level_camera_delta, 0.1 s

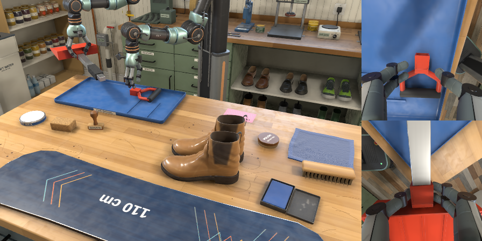R -509 505 1504, -3 100 1, -84 -2 -54, 31, tips 0 -24 144, 12 24 146, -12 24 146. L -215 583 1323, -1 100 0, 34 0 94, 49, tips 0 33 145, 12 -32 146, -12 -32 146. Base. Camera 1550, 0 51 86, 100 0 0

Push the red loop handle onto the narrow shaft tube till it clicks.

R501498500500500500485t500535482i500470487m500473490 L500504500500500500501t500500500i500500500m500500500 B500500500
